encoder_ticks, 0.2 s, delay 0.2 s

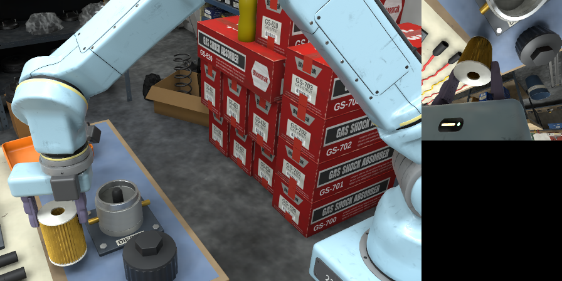R joints 39 35 17 95 -28 60 -100, 536 -243 105, 0 0 -100, -92 38 0, 57. Torso joints 469. Base. Camera 602 270 524, -42 -74 -52, -87 50 0
2490,2449,2244,3134,1725,2727,906,57,469,0,0,2048

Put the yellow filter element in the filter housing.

2556,2365,2277,3118,1708,2848,724,47,469,0,0,2048
